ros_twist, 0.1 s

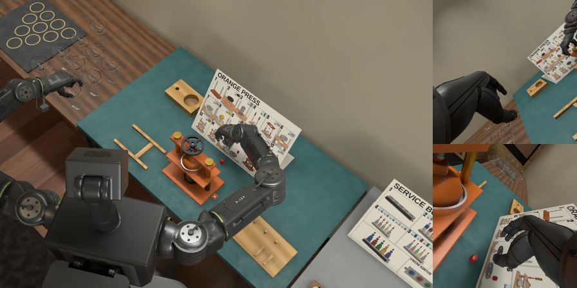R 622 -220 135, -1 -1 -100, 65 76 -1, 36, tips 12 15 104, 20 63 105, 5 63 105, -8 33 55, -18 33 50. L 559 310 378, 35 -25 -91, -74 52 -42, 23, tips 13 -15 104, 12 -64 105, 6 -36 62, -8 -34 55, -18 -33 50. Base. Camera -289 -322 1622, 52 7 -85, 22 -98 5

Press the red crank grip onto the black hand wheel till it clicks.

right_twist: {linear: {x: -0.027, y: -0.007, z: -0.140}, angular: {x: 0.01, y: 0.00, z: 0.30}}
right_gripper: {position: 0.036}
right_thumb: {thumb_x: 0.000, thumb_y: 0.000, thumb_z: 0.000}
right_index: {index_x: 0.000, index_y: 0.000, index_z: 0.000}
right_middle: {middle_x: 0.000, middle_y: 0.000, middle_z: 0.000}
right_ring: {ring_x: 0.000, ring_y: 0.000, ring_z: 0.000}
right_little: {little_x: 0.000, little_y: 0.000, little_z: 0.000}
left_twist: {linear: {x: 0.000, y: 0.000, z: 0.000}, angular: {x: 0.00, y: 0.00, z: 0.00}}
left_gripper: {position: 0.023}
left_thumb: {thumb_x: 0.000, thumb_y: 0.000, thumb_z: 0.000}
left_index: {index_x: 0.000, index_y: 0.000, index_z: 0.000}
left_middle: {middle_x: 0.000, middle_y: 0.000, middle_z: 0.000}
left_ring: {ring_x: 0.000, ring_y: 0.000, ring_z: 0.000}
left_little: {little_x: 0.000, little_y: 0.000, little_z: 0.000}
cmd_vel: {linear: {x: 0.000, y: 0.000}, angular: {z: 0.00}}
